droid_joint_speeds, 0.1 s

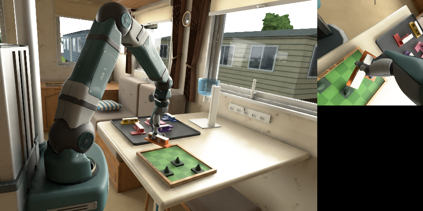R joints -36 18 112 49 -73, 412 219 92, 20 -57 -80, -25 76 -60, 0, tips 61 46 114, 21 42 116, 5 43 114. Torso joints 474. Base. Camera 74 -571 449, 36 90 -25, 93 -35 7

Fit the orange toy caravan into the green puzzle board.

[0.27, -0.04, 0.13, -0.06, 0.53, 1.00, 0.000, 0.000, 0.000, 0.000, 0.000, 0.000, 0.000, 0.000, 0.000, 0.000, 0.000, 0.000, 0.00]
